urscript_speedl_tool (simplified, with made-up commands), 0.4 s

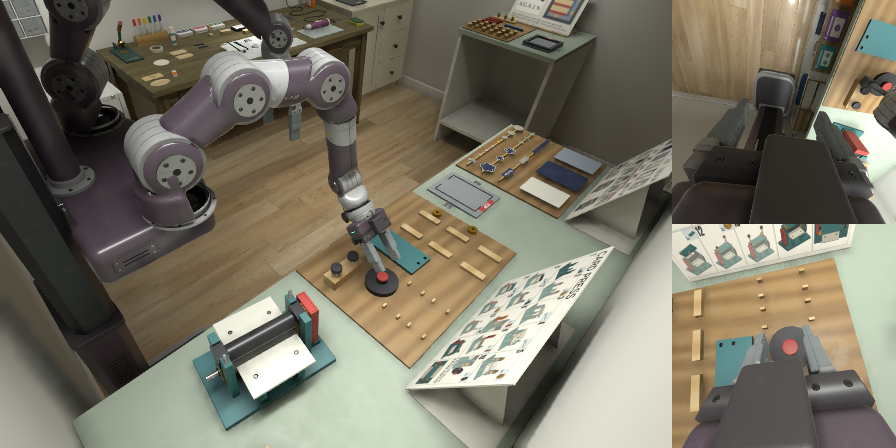R 160 744 658, 50 71 -49, -71 1 -71, 49. L -112 532 909, 0 100 0, 70 0 -71, 94. Base. Camera 1679, 3 69 72, 100 -5 0

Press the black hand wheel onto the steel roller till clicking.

right: speedl(in_tool([-0.022, 0.008, 0.021, 0.00, 0.00, 0.00]), a=5)
right: rq_move(121)
left: speedl(in_tool([-0.005, 0.000, -0.002, 0.00, 0.00, 0.00]), a=5)
left: rq_move(0)
set_base([0.001, 0.000, 0.000])
